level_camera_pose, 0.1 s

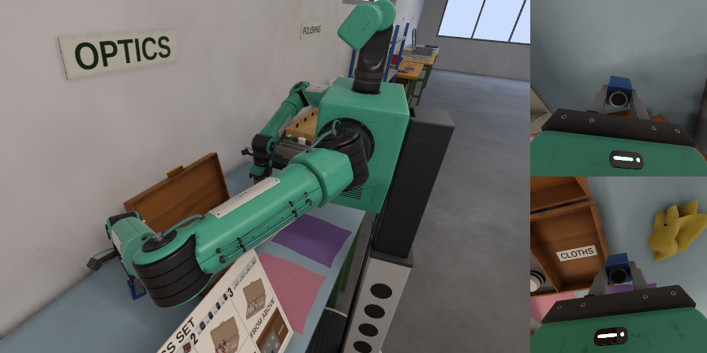R 18 701 1162, -1 100 1, 47 0 88, 39. L -327 736 654, 0 100 1, -63 -1 78, 39. Base. Camera 829, 3 48 88, 100 -6 0
R505675540499600501547500588039 L418684413500600501437499578039 B500500500

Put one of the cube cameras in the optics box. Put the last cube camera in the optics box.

R502675529499600500547500588029 L421680411500600501432500573029
